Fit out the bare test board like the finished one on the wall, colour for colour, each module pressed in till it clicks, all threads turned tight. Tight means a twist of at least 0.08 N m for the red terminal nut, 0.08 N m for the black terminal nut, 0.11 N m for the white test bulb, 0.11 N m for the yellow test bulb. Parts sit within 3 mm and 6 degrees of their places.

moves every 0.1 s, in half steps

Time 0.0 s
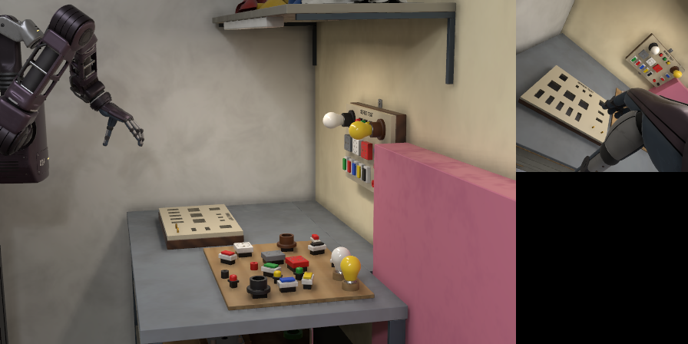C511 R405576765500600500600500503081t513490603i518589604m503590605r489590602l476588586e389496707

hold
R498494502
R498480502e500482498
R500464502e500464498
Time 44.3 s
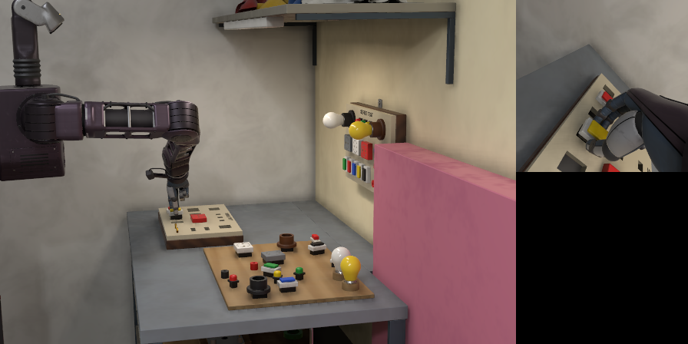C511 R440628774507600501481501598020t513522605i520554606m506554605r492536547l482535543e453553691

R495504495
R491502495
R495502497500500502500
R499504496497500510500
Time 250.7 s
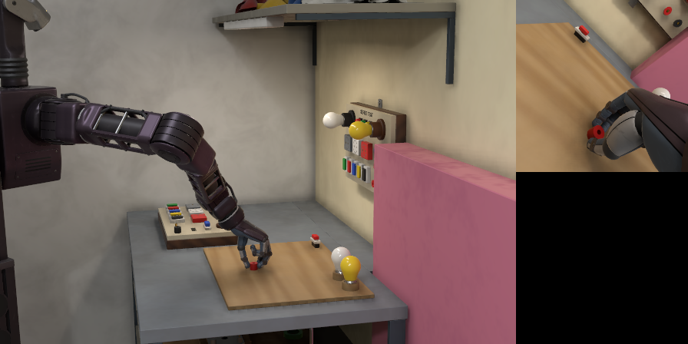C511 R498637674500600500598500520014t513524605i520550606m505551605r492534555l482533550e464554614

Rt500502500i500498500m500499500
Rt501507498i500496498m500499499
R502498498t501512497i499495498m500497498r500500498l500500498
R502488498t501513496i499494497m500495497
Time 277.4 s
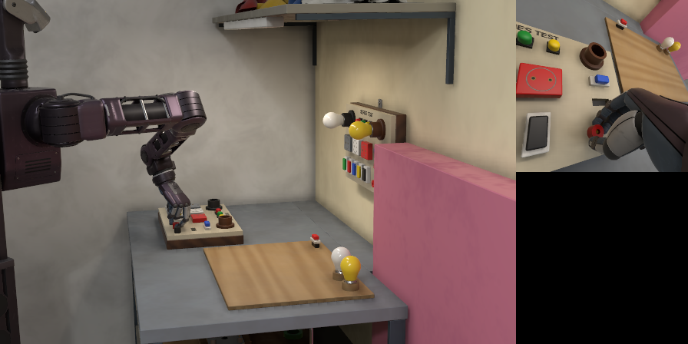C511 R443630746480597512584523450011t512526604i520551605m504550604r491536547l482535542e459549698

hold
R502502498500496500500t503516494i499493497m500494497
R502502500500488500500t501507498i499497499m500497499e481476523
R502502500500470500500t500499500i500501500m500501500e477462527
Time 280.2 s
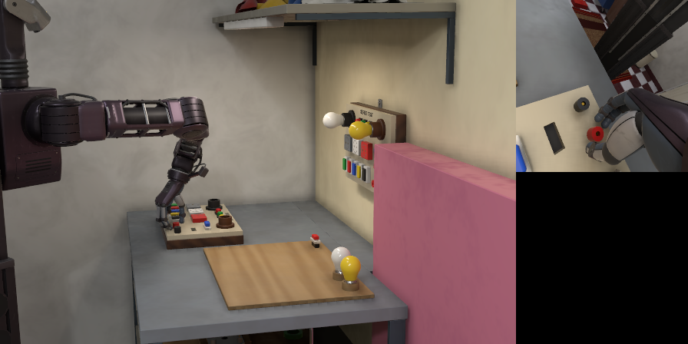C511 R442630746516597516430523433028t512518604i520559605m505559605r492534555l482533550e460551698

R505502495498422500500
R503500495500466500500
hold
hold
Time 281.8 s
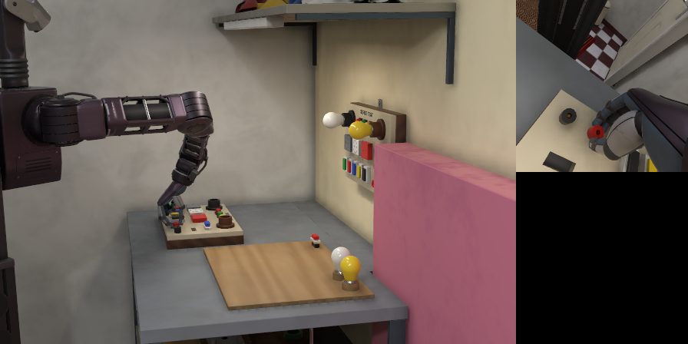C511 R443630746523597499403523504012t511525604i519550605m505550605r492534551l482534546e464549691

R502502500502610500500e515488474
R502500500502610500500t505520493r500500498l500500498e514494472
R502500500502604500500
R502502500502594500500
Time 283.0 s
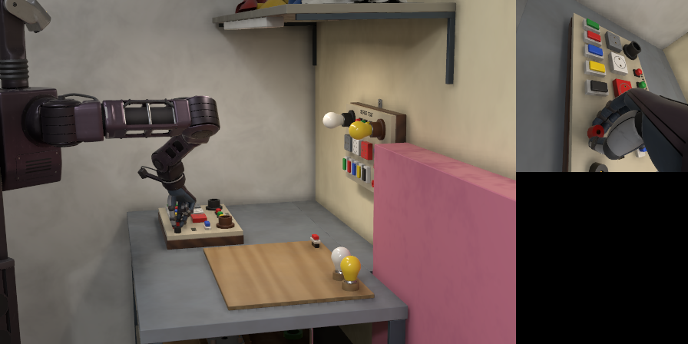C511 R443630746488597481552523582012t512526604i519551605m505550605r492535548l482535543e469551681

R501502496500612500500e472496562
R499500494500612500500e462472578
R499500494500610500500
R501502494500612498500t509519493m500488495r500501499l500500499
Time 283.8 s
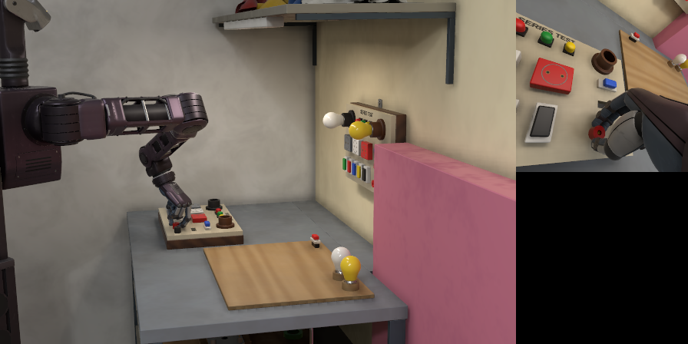C511 R443630746480598508591522465011t508527604i520549605m506552606r492536547l482535543e460550697

hold
Rt512519493m499488494e487492520
R500502500500512500500e481486527
R500502498500534500500
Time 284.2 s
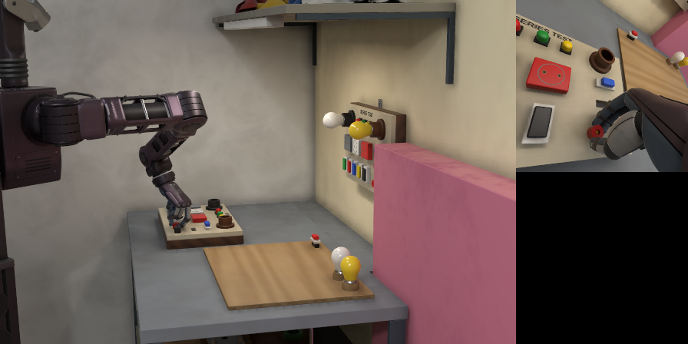C511 R443630745480598509590522462011t510526604i520550605m505550605r492536547l482535543e460548698

R500502498500548502500
R500502498500552502500
R500500500500540500500t513520492m499490495
R502500500500520500500
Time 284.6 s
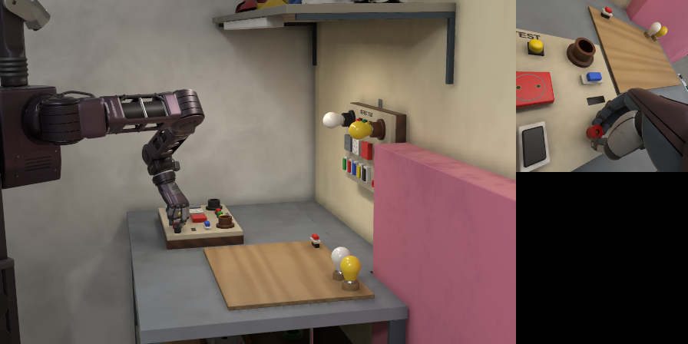C511 R443630745484598514574522436009t509527603i520550605m505548604r492536547l482535542e458548700

Ri498490496
hold
Rt513518493m500493497
Rt507508498i499495499m500497499
R504502501t500499500i500501500m500501500
Rt500498500i500503500m500503500
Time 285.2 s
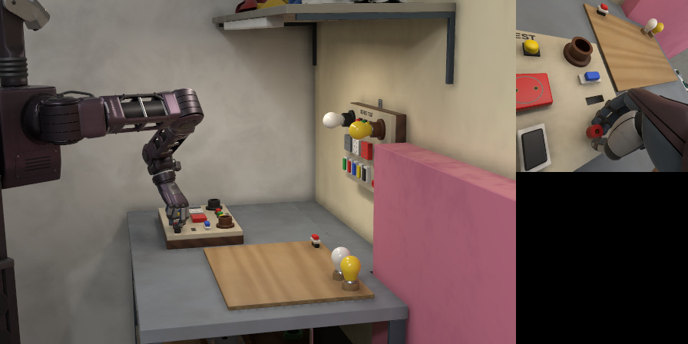C511 R443630745484598515572522434010t508527603i521551605m504548604r492536547l482535542e457548701

Rt501496500i500505500m500505500
Rt503488500i499512500m500514500r500500501l500499502
R502502498t505474500i500524500m500528500r500499503
Rt504473500i500533498m500529500r500498506l501499505
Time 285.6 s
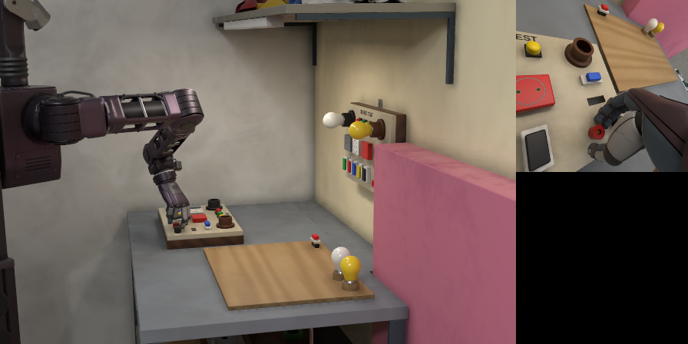C511 R443630746484598515572522434035t510514604i520560605m505563604r492535548l481534544e457548701

Rt502483500i499533497m501520500l500500503
Rt501494500i498528495m501513500l500500502
Ri499522495m501509501r500500502l500500501
Rr500500503l501499503
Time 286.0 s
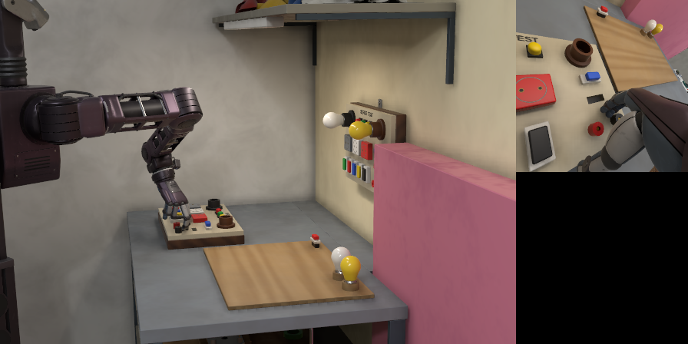C511 R442629746484598515572522434072t512497604i518583605m505581604r492533553l482534547e457547701

Ri501516495
R503494494i501492503m501509501
R501468496i501485505e469424526
R513438488502496500500i501486504m500505500e474402516
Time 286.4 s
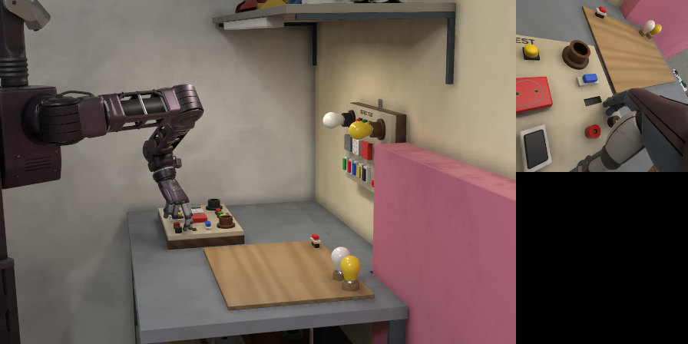C511 R443627746483598514572522434077t512497604i519589604m506587606r492533556l482533550e456542702

R527416476500492498500m499496500e490406487
R548428453498490498500i500497500m499494499e504422467
R570456438497486496500m500495500e514440454
R581480428497486494500e525466444
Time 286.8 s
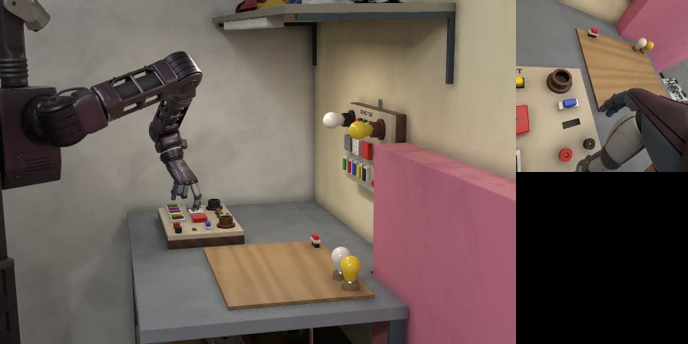C511 R452613738485598513577520439071t512498604i520581605m505582605r492533556l482533550e458525694

R585494426497486494500e528482440
R587500426497486494500e533496431
R585502426497484494500e531502429
R585502424497484496500e525498430
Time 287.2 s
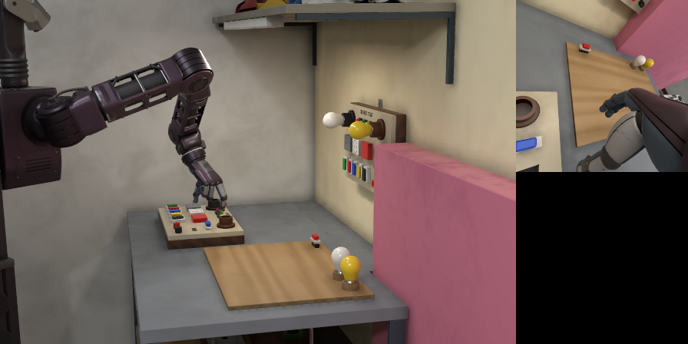C511 R470612723487599510584516448071t512497604i520581605m506581605r492533556l482533550e466524677

R585502426499486496500e524508424
R587502426499486494500e521516420
R587502424497486494500e517522417
R585500426497484494500e513528416
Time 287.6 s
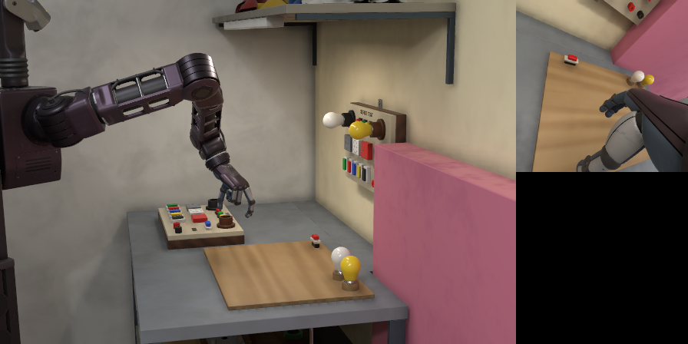C511 R488612708489599507589513457071t512497604i520581605m506581605r492533556l482533550e471527657

R585500428499484494500e510542410
R587502426499486494500e504550411
R587504424497486494500e498546424
R585504426497486494500e493542434
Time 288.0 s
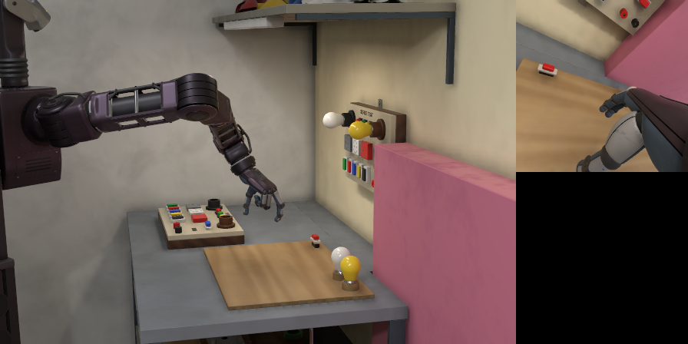C511 R505612692491600505594510466071t512497604i520581605m506581605r492533556l482533550e472537637

R585502428497486494500e490542439
R585502426499484494500e486536443
R585502426499484494500e488528457
R587502426497486494500e490520469
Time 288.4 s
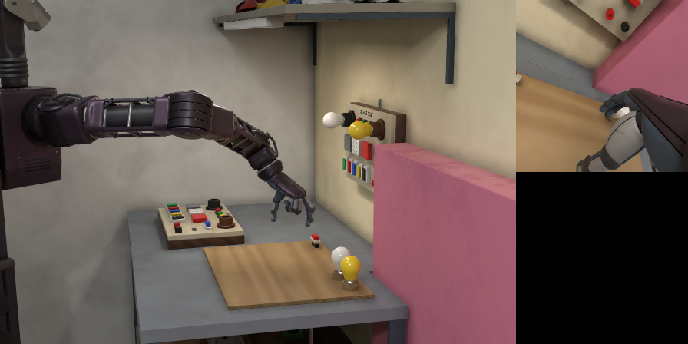C511 R523611677495600503597506477071t512497604i520581605m506581605r492533556l482533550e469545625

R587502426497486494500
R587506428497484494500
R585510430499484494500
R573516442499486496500
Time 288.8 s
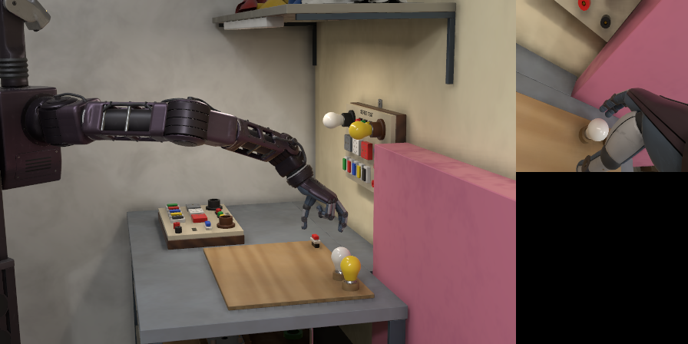C511 R540612662498600501599502487071t512497604i520581605m506581605r492533556l482533550e468548623

R558524454499488496500
R539522473499492496500
R520514487
hold
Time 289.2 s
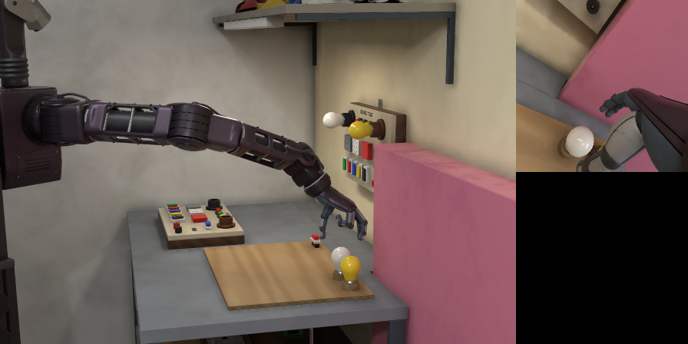C511 R548615655500600500600500493071t512497604i520581605m506581605r492533556l482533550e469550626

hold
R504506499t500502500i500498500m500499500
R504524499t500506500i500494500m500495500
R506542497t500506500i500494500
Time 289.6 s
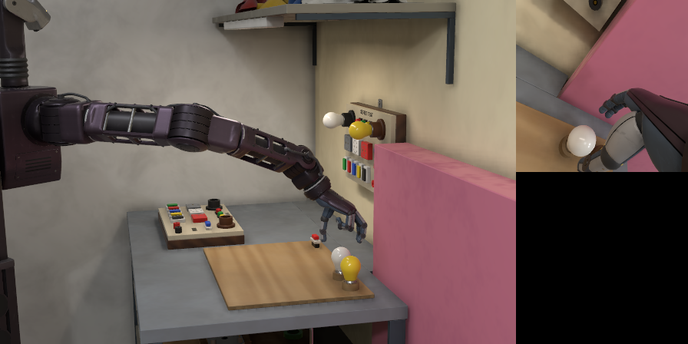C511 R548618655501600500600499493064t513501604i519577605m506578605r492533556l482533550e470551627

R508552497t500506500i500494500m500495500
R508552497t500506500i500494500m500495500
R506542497t500506500i500494500m500495500
R506530497t500506500i500494500m500495500
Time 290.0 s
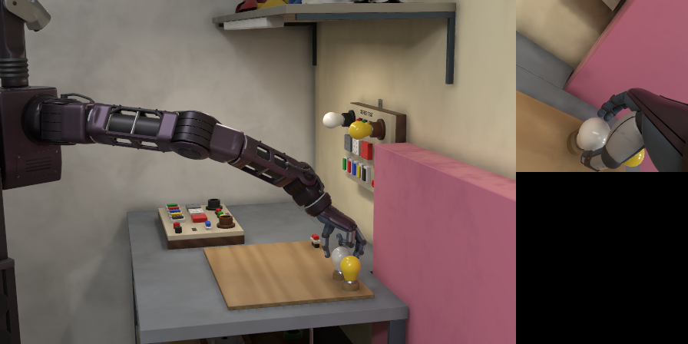C511 R549626655501600500600499493050t513508604i519569605m505572605r492533556l482533550e471555631

R506516497500498500500t500505500i500494500m500495500
Rt500505500i500495500m500495500
Rt500504500i500496500m500495500
Rt500499500i500501500m500495500
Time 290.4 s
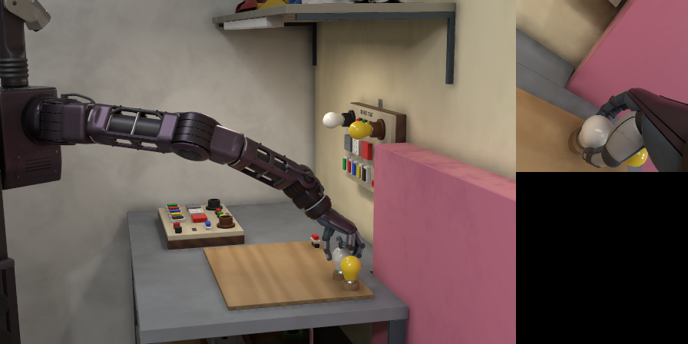C511 R548627655501600500600499494042t512512604i520565605m505566605r492533556l482533550e471556631

Rm500495500
Rm500494500
Rt500506500i500498500m500499499
Rt501512499i500495500m500499499r500500498l500500498
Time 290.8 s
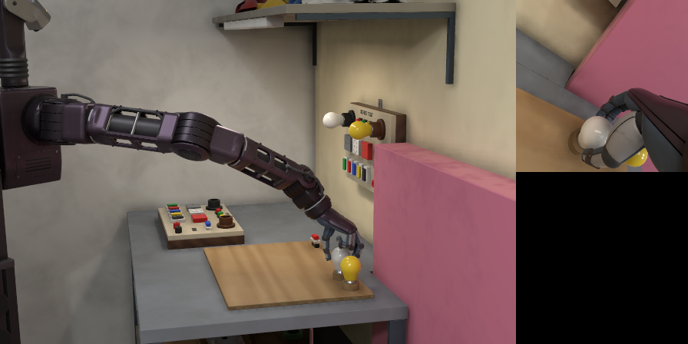C511 R549627655501600500600499494041t513511604i520565605m505564605r492533556l482533550e471556631

Rt501514499i500494500m500497499
Rt500511499m500495499r500500497l501500498
Ri500493499m500493498l501500498
Rr500500498
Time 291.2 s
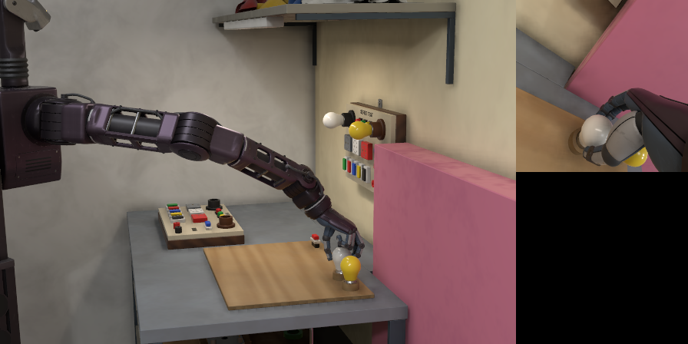C511 R548627655501600500600499494039t513513605i520565605m506564605r492533552l483533547e471556631

R508506497i499494499r500500498l500500498
hold
R508506499t501511498r500500498l500500498
hold
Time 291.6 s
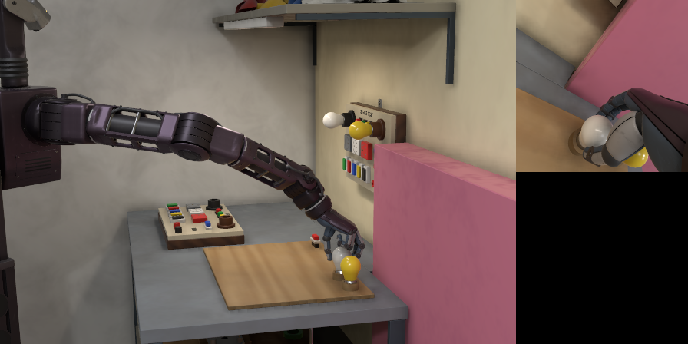C511 R549627655501600500600499494039t513512604i520564605m506563605r492533550l482533545e471556632

Rm499495499r500500498l500501498
hold
R506502497
R506498497m500495499r499501499l500501499
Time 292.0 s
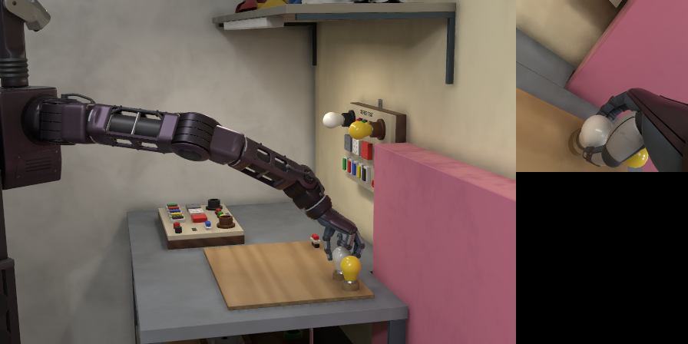C511 R549627655501600500600499494039t513513604i520564605m505564605r492533549l482534543e471556632

R506488497
R506474497
R504460497
R504448497500498502500t500511499r500501499l500501500
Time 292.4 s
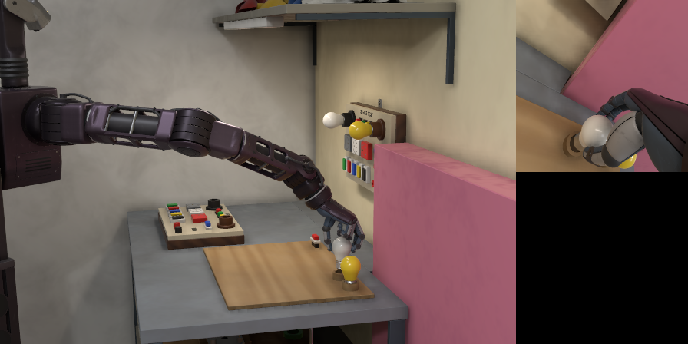C511 R549620655501600500600499494039t513513604i520564605m505564605r491534548l482535543e470553629

R497436505500492502500
R486426518500482502500
R469432537500472500500
R449454557500462500500
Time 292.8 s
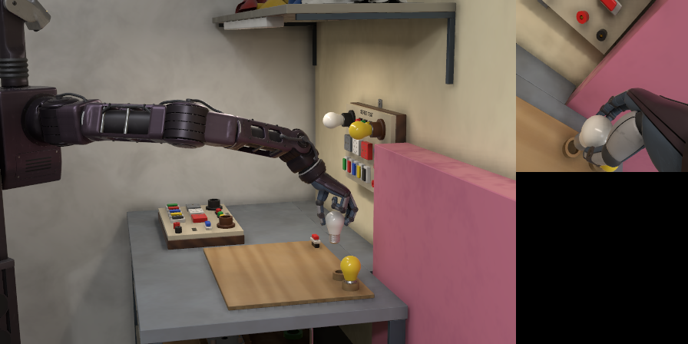C511 R544606661500600500600500509039t512513604i520564605m505564605r491535547l482535543e468548622

R437478571502454500500
R432494576502452502500
R430500576500452502500
R430504576500454502500
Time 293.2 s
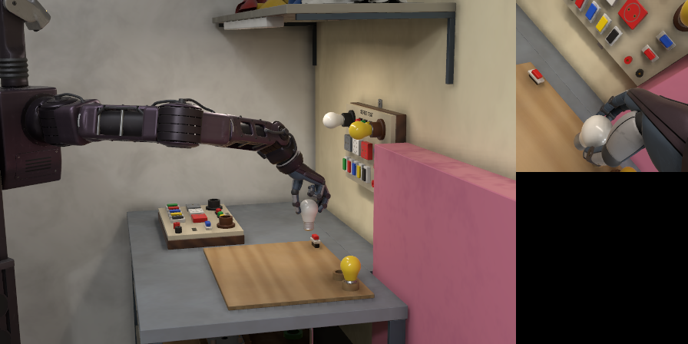C511 R529604677501600500591500541039t512513604i520564605m505564605r491535547l482535543e465548617

R428504578500452502500
R428504578502452502500
R430504578502452502500
R432504578500454502500
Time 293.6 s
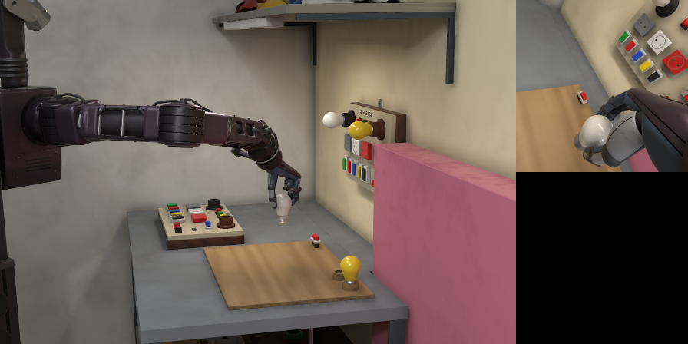C511 R514604693500600500573500569039t512513604i520564605m505564605r491535547l482535543e466548618

R430504578500454502500
R428502578500454502500
R431504574502454502500
R433508574500454502500
